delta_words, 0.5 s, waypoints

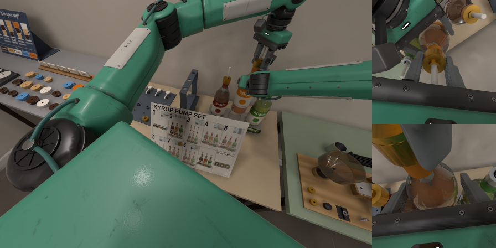R 298 402 512, 27 60 76, 94 0 -33, 90. L 294 296 511, 1 100 -1, -38 1 92, 37. Base. Head 35 54. Camera 692, 0 82 58, 100 0 0

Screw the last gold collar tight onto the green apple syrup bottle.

R left 6 up 1 near 14 tipaway 0 L up 5 near 1 tipaway 0 close 10 B500500500
